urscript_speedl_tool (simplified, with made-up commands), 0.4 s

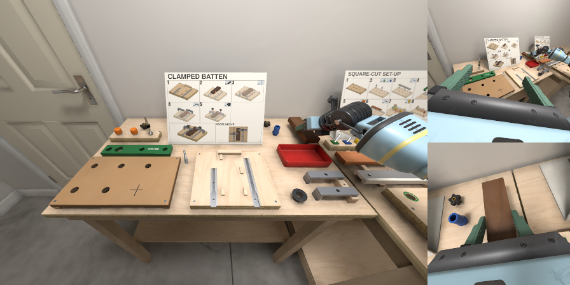R 410 364 530, -1 70 71, 100 0 1, 55. L -392 61 89, 53 23 82, 82 9 -56, 110. Base. Head 0 40. Camera 422, 0 64 76, 100 0 0

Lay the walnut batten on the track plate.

right: speedl(in_tool([-0.010, -0.110, -0.171, -0.04, 0.00, 0.04]), a=5)
right: rq_move(150)
left: speedl(in_tool([0.000, 0.000, 0.000, 0.00, 0.00, 0.00]), a=5)
left: rq_move(0)
set_base([0.000, 0.000, 0.000])
set_head([0.00, 0.00])
